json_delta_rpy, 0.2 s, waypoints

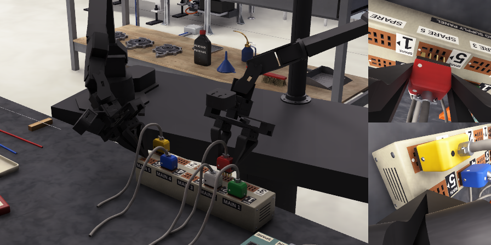R 400 -145 69, 13 70 -70, 14 69 71, 0. L 401 58 98, 44 -9 -89, 19 98 -1, 33. Camera 1427 526 678, -80 -44 -40, -48 88 -1

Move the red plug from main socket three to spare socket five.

{"right": {"position": {"x": -0.1, "y": 0.0, "z": 0.1}, "rotation": {"roll": -0.1, "pitch": 0.0, "yaw": 0.0}}, "left": {"position": {"x": 0.5, "y": 0.0, "z": -1.0}, "rotation": {"roll": -0.1, "pitch": -0.2, "yaw": 0.0}, "grip": 0.35}}
